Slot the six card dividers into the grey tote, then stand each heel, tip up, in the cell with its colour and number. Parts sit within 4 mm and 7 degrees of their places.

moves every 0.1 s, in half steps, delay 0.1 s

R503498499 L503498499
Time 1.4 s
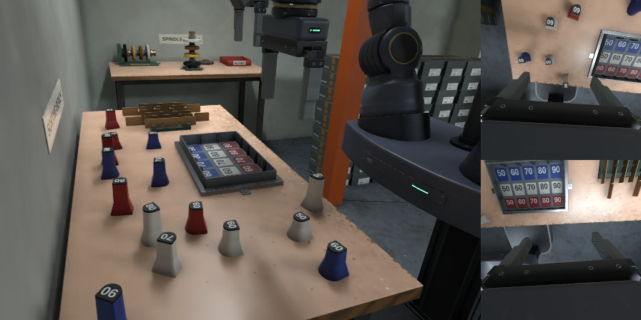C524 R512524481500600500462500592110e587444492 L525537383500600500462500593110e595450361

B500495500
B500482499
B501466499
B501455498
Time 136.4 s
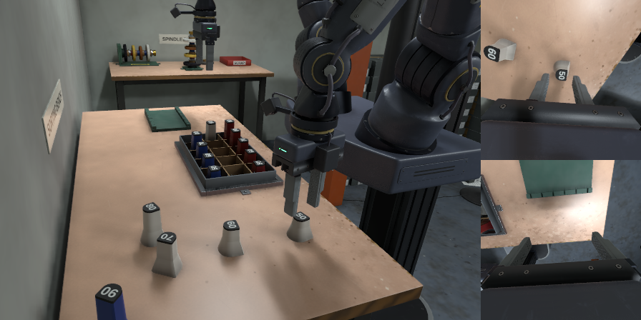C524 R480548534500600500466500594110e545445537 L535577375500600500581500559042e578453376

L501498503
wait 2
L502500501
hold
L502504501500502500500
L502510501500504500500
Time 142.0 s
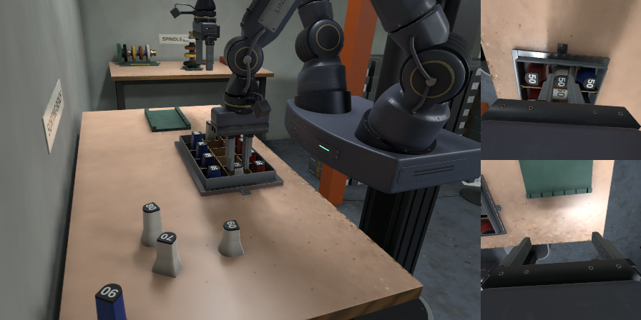C524 R480548534500600500466500594110e545445537 L509582422500600500406500466023e549457428

hold
hold
hold
hold
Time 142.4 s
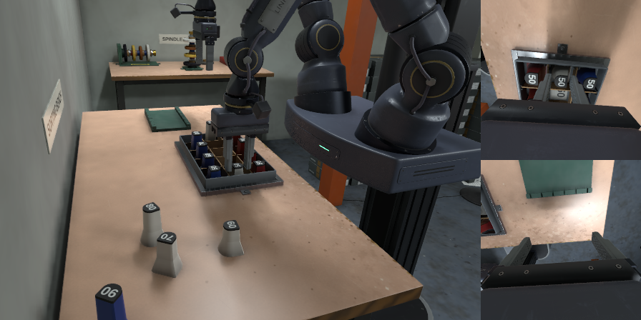C524 R480548534500600500466500594110e545445537 L509582422500600500406500466033e549457428

L500490500
L500480500
L503468499
L502464492500500500510
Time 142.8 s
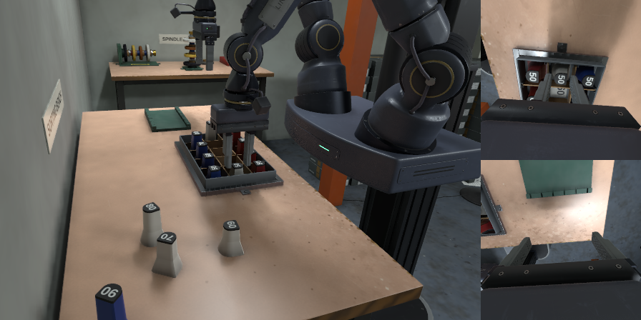C524 R480548534500600500466500594110e545445537 L508580422500600500406500466033e550456428

L501474475500502500500
L498490451
L497498417500504500500
L496500392500506500500
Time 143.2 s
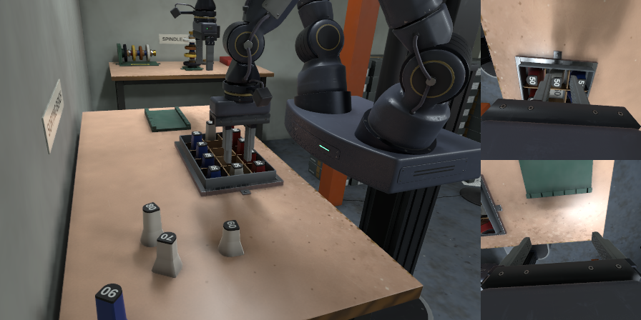C524 R480548534500600500466500594110e545445537 L508575415500600500406500467036e553453425

L497500382500506500500
L496498377500504500500
L495498375500506500500
L495498375499506502500
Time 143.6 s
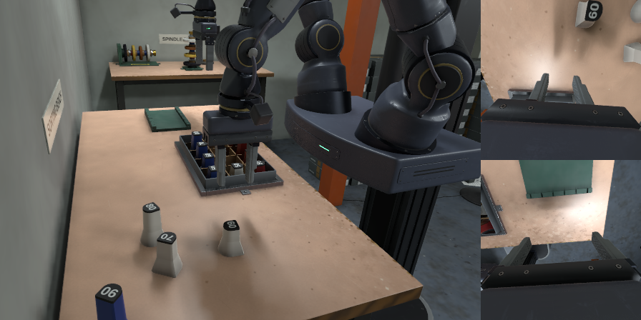C524 R480548534500600500466500594110e545445537 L507575389500600500404500471043e551454410

L497500388499506502500
L496498406500504500500
L498498439
L500500466
